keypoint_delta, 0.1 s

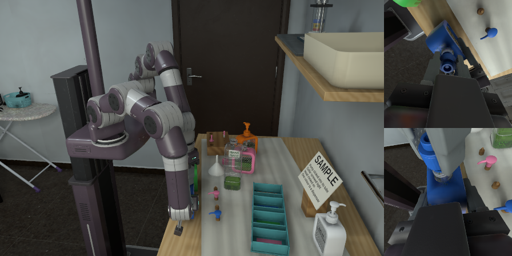R -40 667 890, 4 49 87, 100 0 -5, 58. L -38 591 902, 0 100 0, 65 0 -76, 31. Base. Camera 742, -1 40 92, 100 3 0

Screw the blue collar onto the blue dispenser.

R500500500510500500490500501 L500511501481500524518500474 B500500500
